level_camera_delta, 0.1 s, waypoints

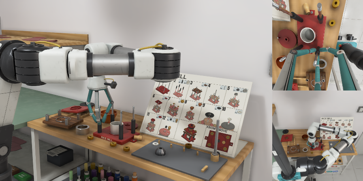R -144 402 1164, 4 100 8, -87 8 -48, 16, tips 0 -13 200, 12 7 200, -14 8 200. Base. Camera 471, 1 22 97, 100 -2 0

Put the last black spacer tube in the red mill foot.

R500500500501500499502t500499500i501501500m499501500 B500500500
